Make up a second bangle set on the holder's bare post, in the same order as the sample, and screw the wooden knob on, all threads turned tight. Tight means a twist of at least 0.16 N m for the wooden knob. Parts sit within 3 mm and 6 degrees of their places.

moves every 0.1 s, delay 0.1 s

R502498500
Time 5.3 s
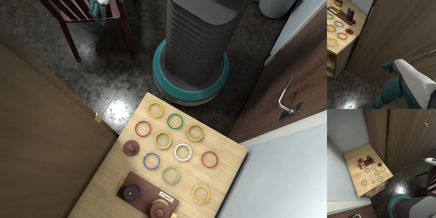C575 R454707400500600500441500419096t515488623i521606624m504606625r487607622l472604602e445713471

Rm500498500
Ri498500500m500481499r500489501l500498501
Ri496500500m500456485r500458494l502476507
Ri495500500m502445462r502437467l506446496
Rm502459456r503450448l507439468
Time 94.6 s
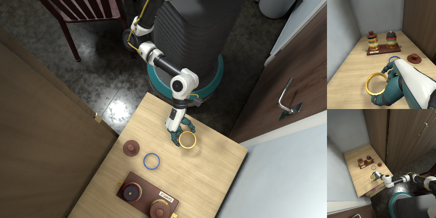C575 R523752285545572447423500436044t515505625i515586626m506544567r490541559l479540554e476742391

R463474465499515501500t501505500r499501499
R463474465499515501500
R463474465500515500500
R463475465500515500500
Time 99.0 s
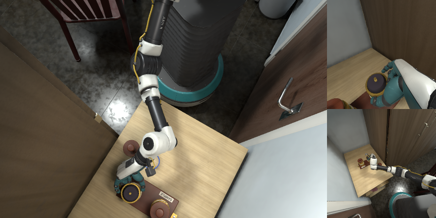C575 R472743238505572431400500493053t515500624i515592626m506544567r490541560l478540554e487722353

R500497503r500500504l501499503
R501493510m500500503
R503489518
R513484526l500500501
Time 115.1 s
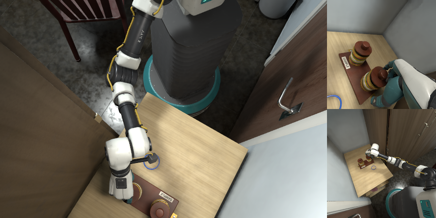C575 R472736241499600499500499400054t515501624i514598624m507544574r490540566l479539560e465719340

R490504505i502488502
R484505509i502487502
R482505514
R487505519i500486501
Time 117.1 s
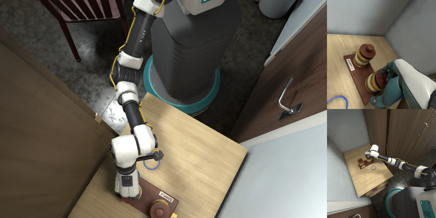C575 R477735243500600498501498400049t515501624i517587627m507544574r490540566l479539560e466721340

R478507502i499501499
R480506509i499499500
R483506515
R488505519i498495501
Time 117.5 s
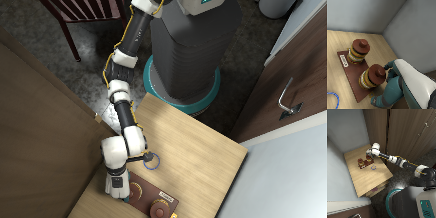C575 R468736243500600498501498400054t515501624i516597625m507544574r490540566l479539560e461718341

R493505522i499492501
R500504523i499490501
R507504522i501488501
R514504519i502488501
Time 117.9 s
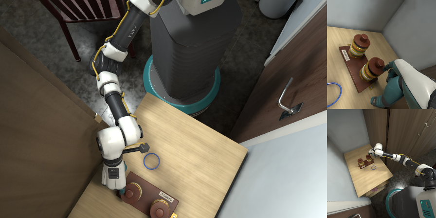C575 R466736249499600498500498400054t515501624i513598624m507544574r490540566l479539560e450716348

R519504514i503489501
R521505508
R522505501i503491501
R521505495i503492502
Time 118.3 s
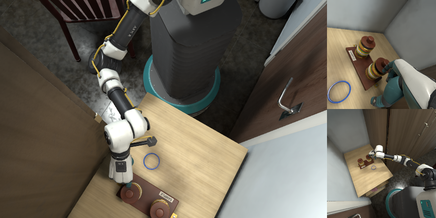C575 R472736254499600498500498400052t515501624i513592625m507544574r490540566l479539560e449717351

R518505490i504492502
R513505486
R508506483i503495501
R502506482i503496501
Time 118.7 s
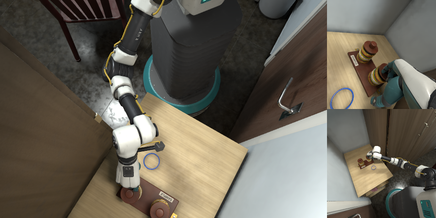C575 R477736249499600498500498400049t515501624i515588626m507544574r490540566l479539560e460722346

R496507482i502499500
R489507485i502501500
R484507489i500504500
R479507496i500505500
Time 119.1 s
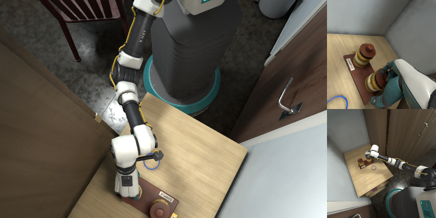C575 R476736242500600498501498400049t515501624i518587626m507544574r490540566l479539560e466721340

R478507502i499503500
R479506509
R483506514
R488505519i498495500
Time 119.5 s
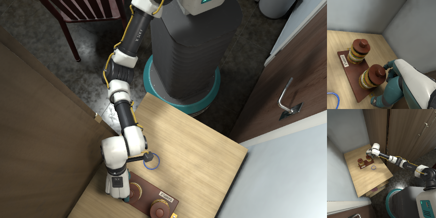C575 R468736243500600498501498400054t515501624i518597625m507544574r490540566l479539560e461718342

R494505522i498493501
R500504523i498490501
R507504522i499488502
R514503519i500487502
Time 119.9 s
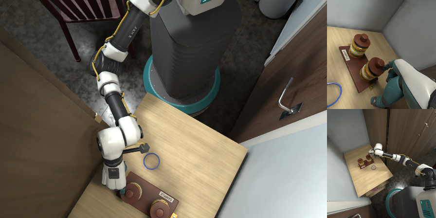C575 R466737250499600498500498400055t515501624i513599624m507544574r490540566l479539560e450716349

R519504515i502487502
R521504508
R521505501i503490501
R520505495i503490501
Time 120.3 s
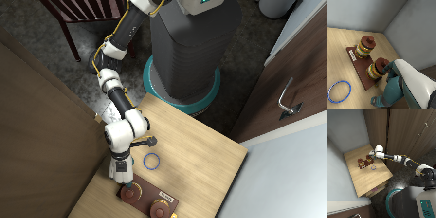C575 R472736254499600498500498400052t515501624i513593625m507544574r490540566l479539560e449718351

R518505490i503491501
R514505486i504492501
R509506482
R502506482i504496501
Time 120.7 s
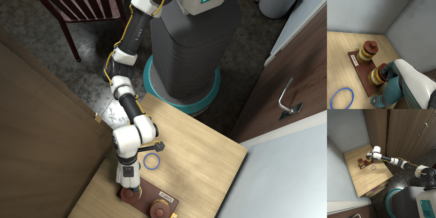C575 R477736249499600498500498400049t515501624i514588626m507544574r490540566l479539560e460723346

R496506482
R489507486i502502500
R484507490i500505500
R483507495i500506500
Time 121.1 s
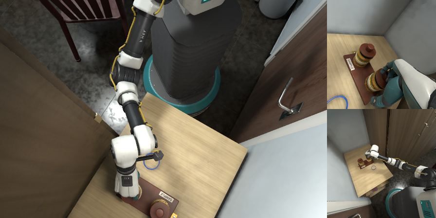C575 R476736242500600498501498400048t515501624i518586626m507544574r490540566l479539560e467721340

R489506499502501500500i500503500
R496506502i499501500
hold
hold
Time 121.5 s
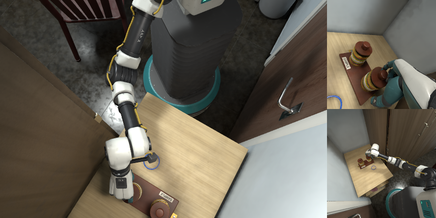C575 R472736241500600498501498400052t515501624i518593625m507544574r490540566l479539560e464719340

Ri498499500
R497505502i497499500
R491505503
R485504506i497498500
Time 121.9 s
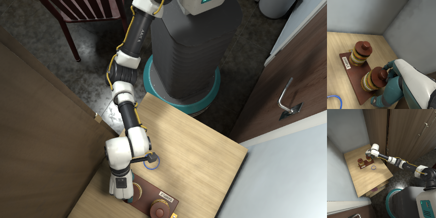C575 R472736242500600498501498400052t515501624i516594625m507544574r490540566l479539560e464719341

R483504511i498497501
R486504516
R491504520i499495501
R497503522
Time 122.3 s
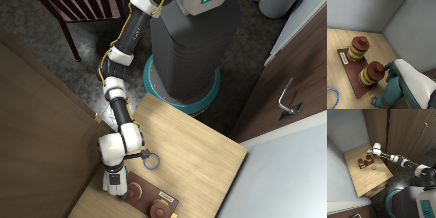C575 R466737245500600498501498400054t515501624i514597625m507544574r490540566l479539560e456717344

R504503522i500492501
R510503520i501491501
R515503516i502491501
R518503511i504491501
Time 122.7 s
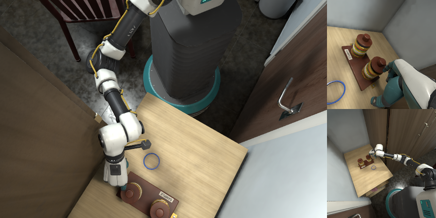C575 R468737252499600498500498400053t515501624i512595625m507544574r490540566l479539560e448716351

R521503505
R521504500i504492501
R519504494i503493501
R516504489
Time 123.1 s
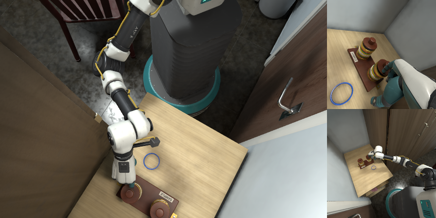C575 R474737253499600498500498400051t515501624i514592625m507544574r490540566l479539560e452719350

R512504485i503494501
R508504483i503496501
R502505482
R496505483i502500500
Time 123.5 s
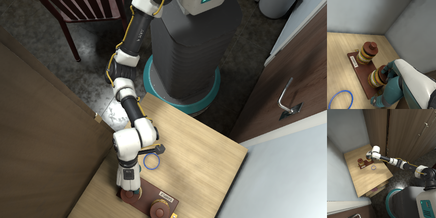C575 R478736247500600498500498400049t515501624i516587626m507544574r490540566l479539560e463723344

R489505486i501502500
R487504490i500504500
R490499492i499504500
R495495491i499503500
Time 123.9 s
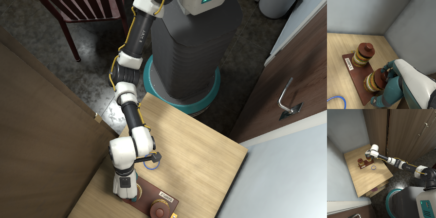C575 R475736242500600499501499400050t515501624i518590626m507544574r490540566l479539560e466720340

R496494484i498502500
R495496481i498502500
R497501487
R499505496
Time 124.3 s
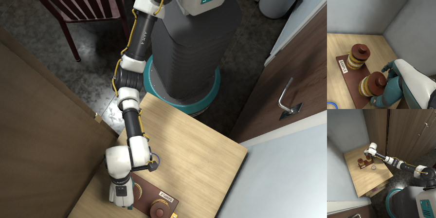C575 R472736235500600500500500400052t515501624i516592626m507544574r490540566l479539560e471717335

R500506502
R500504503
R500501502
R501499501
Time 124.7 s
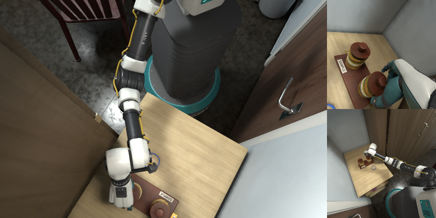C575 R472738235500600500500500400052t515501624i515593626m507544574r490540566l479539560e472717335

hold
hold
Rt500504500
R500499502t500512500i500490499
Rt500506500
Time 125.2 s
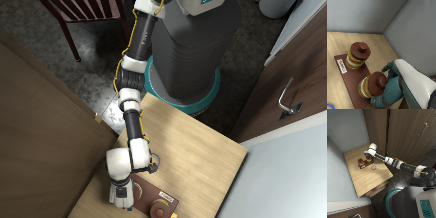C575 R472739235500600500500500400051t515502624i515593626m507544574r490540566l479539560e472717335

R500499501500501500500t500501500i500490499
R501498501500507500500t500505500i500498500m500500499
R501498501500513500500t500512500i500494501m500500497r500500498l500501498
R501498502500517500500t501518500i501489501r500500497l501500497
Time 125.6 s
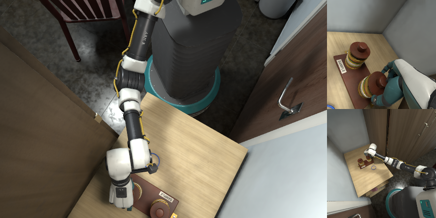C575 R472739235500600500497500400045t515505624i515586625m507544574r490540566l479539560e472717335

R500498501500519501500m500500497l501501497
R501498501500519501500t502517499i501486499m500500497r500500497l501501497
R501498501500519500500m500500497r500500497
R501498501500519500500m500500497l500500498
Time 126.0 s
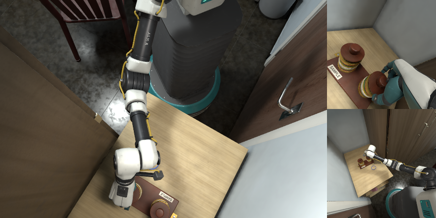C575 R472739235500600500474500404042t514508625i516586626m507544570r490540562l479540556e477719334

R500498501500519500500m500500497r500500497l500500498
R501498501500519501500
R500498501500519501500t503517499m500500497r500501497l500501498
R501498501500518501500
